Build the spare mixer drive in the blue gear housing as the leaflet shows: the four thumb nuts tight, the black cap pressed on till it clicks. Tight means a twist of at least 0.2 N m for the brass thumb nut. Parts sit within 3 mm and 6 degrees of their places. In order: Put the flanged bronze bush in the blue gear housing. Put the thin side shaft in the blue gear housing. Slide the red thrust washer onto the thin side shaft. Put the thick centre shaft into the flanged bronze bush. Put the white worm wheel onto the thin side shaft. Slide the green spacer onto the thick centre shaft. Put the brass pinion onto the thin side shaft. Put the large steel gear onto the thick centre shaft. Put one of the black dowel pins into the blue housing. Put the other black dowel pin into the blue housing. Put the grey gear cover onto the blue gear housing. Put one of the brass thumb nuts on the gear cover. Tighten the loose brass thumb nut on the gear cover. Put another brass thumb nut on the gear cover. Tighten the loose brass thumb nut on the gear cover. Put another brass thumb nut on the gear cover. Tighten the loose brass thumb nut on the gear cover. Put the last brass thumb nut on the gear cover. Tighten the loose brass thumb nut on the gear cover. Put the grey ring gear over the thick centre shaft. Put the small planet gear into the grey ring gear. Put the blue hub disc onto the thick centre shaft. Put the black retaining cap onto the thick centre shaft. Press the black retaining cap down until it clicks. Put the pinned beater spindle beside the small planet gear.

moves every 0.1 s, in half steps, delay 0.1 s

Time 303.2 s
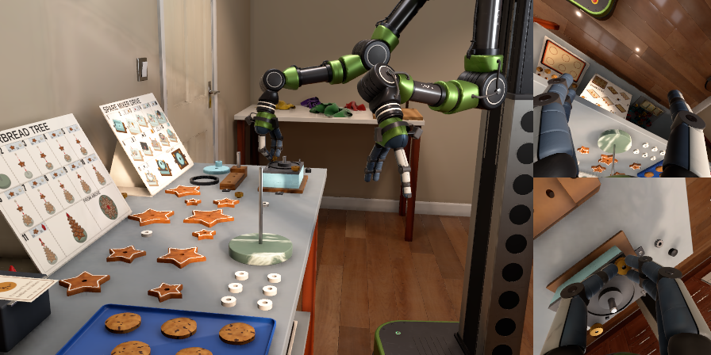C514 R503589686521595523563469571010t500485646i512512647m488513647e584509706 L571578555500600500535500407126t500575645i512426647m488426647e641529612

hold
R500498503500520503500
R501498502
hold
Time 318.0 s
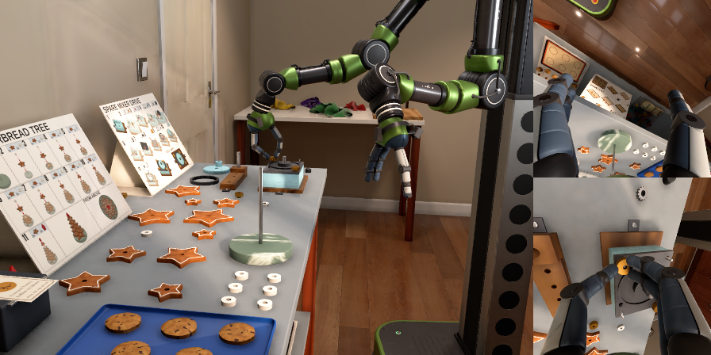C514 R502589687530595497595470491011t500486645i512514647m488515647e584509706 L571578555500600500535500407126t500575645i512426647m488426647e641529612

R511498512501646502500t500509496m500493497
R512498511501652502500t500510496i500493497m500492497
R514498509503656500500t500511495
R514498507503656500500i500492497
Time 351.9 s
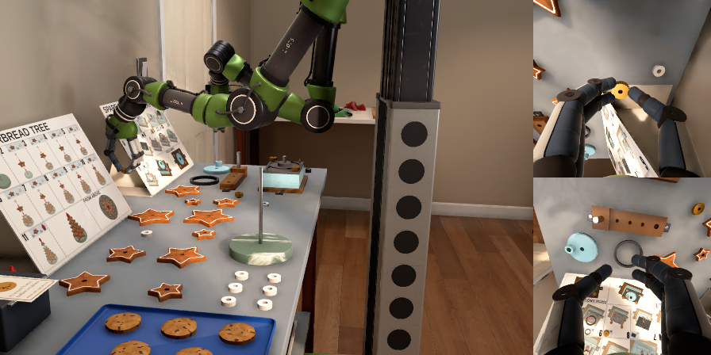C514 R460566683498600501507501400026t500477645i512521646m488521646e538553661 L398587625500600509403498524016t500517645i512483646m488483646e492537575

R502478499e497478500 L502476499e497476500
R502460499e497462500 L502458499e497460500
R502444499e493450501 L503442497e497450500
R503432497e490446501 L503432497e497444500
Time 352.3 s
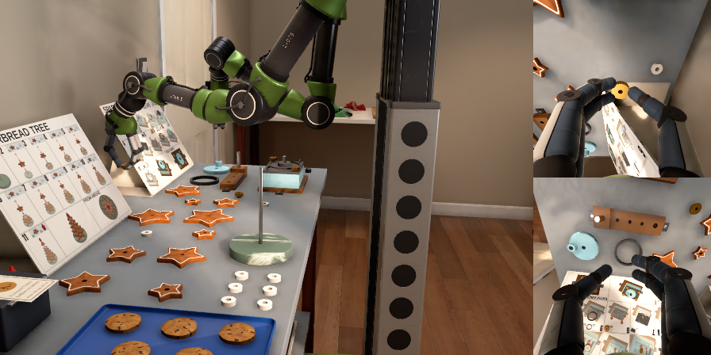C514 R460562683497600501507501400026t500477645i512521646m488521646e538551661 L398583625500600509403498524016t500517645i512483646m488483646e492535575

R503434497e492444499 L503434497e496442501
R503440497e494444500 L502440499e496442501
R502444499e497444500 L502444499e496442501
R502444499e497444500 L502444499e498442501
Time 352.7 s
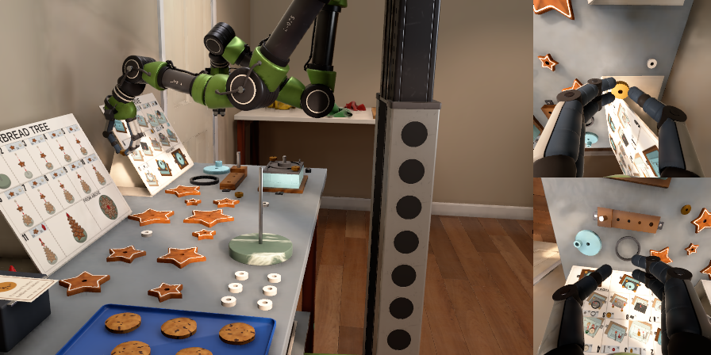C514 R460552683497600501507502400026t500477645i512521646m488521646e537542661 L398572625500600509403498524016t500517645i512483646m488483646e492526575

R502442499e497444500 L502442499e498442501
R502442499e497444500 L503442497e498442501
R503442497e497444500 L503442497e498442501
R503448497e500444500 L503448497e498442501
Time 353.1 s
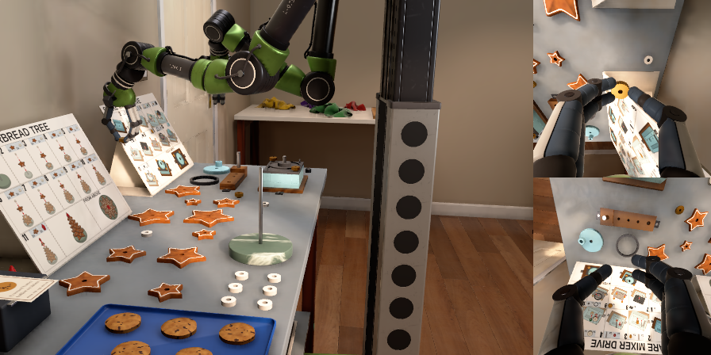C514 R460543683497600501507501400026t500477645i512521646m488521646e537533661 L398563625500600509403498524016t500517645i512483646m488483646e492517575

R503460497e506448500 L502458499e498446501
R503476500e504464499 Le498462501
hold
hold
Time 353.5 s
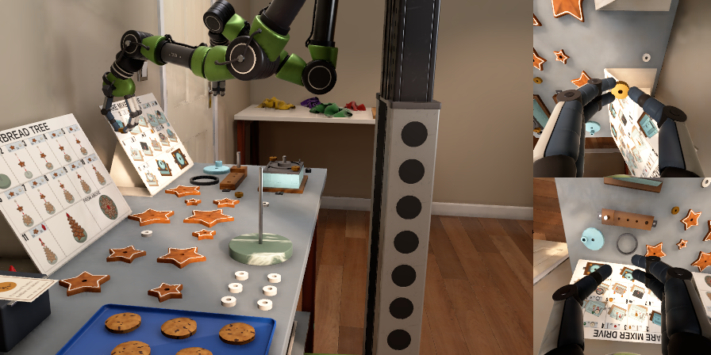C514 R460537683497600501507501400026t500477645i512521646m488521646e538524661 L398557625500600509403498524016t500517645i512483646m488483646e492508575

hold
Li500507497m500505498
hold
hold
R503498497 B498499500
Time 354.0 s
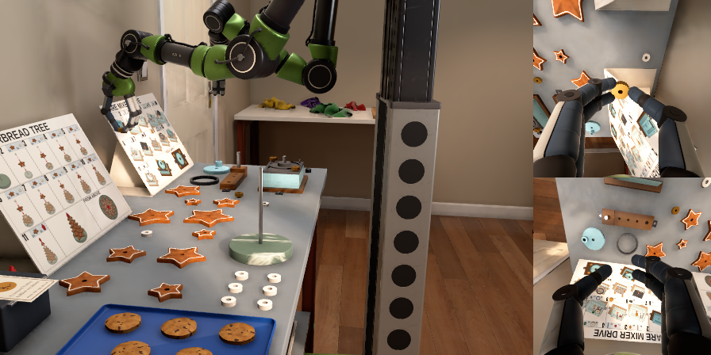C514 R460537683497600501507501400026t500477645i512521646m488521646e538524661 L398557625500600509403498524016t500517645i512484646m488483646e492508575

B490495500
B480490500
L510494502 B470484500
B461480500
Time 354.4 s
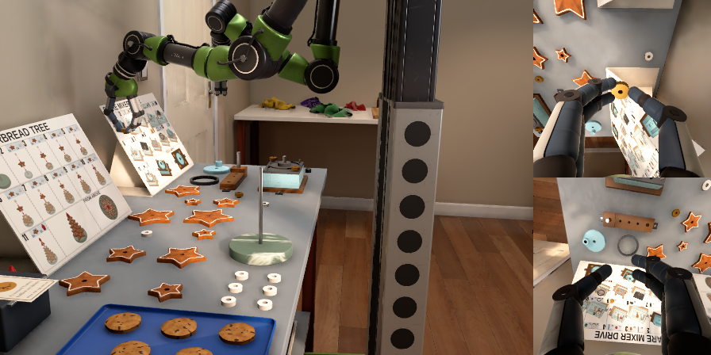C514 R463537684498600502507502400026t500477645i512521646m488521646e543524663 L401558626500600509403498524016t500517645i512484646m488483646e496508577

B453476500
B448473500
B444471500
L499500498 B443470500
